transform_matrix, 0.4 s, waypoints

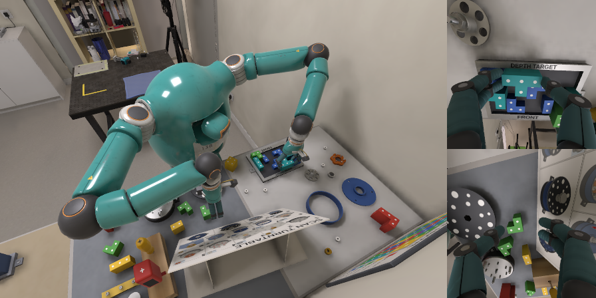R 341 -185 116, 1 0 -100, 88 -48 1, 56, tips 0 -37 146, 12 36 147, -12 36 147. L 402 204 49, -1 1 -100, -35 -94 -1, 61, tips 0 39 145, 12 -38 147, -12 -38 147. Base. Camera 597 -366 787, -47 44 -76, 69 72 -2
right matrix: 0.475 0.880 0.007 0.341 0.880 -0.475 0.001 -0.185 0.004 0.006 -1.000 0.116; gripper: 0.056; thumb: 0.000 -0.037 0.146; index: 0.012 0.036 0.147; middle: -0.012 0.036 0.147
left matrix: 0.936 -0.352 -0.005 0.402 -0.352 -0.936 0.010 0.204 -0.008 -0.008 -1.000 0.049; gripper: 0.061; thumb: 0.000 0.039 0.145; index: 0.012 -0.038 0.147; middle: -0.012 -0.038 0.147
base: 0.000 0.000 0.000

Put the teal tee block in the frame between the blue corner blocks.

right matrix: 0.475 0.880 0.011 0.341 0.880 -0.476 -0.001 -0.186 0.005 0.010 -1.000 0.116; gripper: 0.057; thumb: 0.000 -0.038 0.146; middle: -0.012 0.037 0.147
left matrix: 0.936 -0.351 -0.005 0.402 -0.351 -0.936 0.010 0.204 -0.009 -0.008 -1.000 0.045; gripper: 0.046; thumb: 0.000 0.029 0.144; index: 0.012 -0.029 0.146; middle: -0.012 -0.029 0.146
